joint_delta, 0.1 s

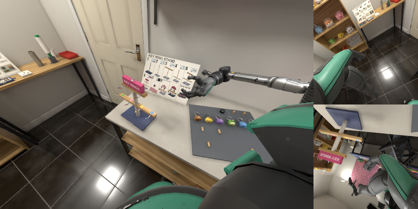R joints 79 83 -96 79 -10 92 -95, 406 -341 1097, 13 90 42, -23 44 -87, 46, tips 15 16 124, 23 77 125, 6 77 125, -10 40 66, -21 39 60. L joints 81 132 -40 126 109 -82 41, 253 462 1276, 11 -17 -98, -82 -57 1, 96, tips 15 12 123, 21 -106 124, 4 -106 125, -13 -107 122, -28 -104 102. Torso joints 320. Base. Head -25 43. Camera 98 -35 1378, 63 -31 -71, -42 -91 2

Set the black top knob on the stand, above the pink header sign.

R443532473516620498493499t500500500i500500500m500500501r500500499l500500500 B500500500 E500499
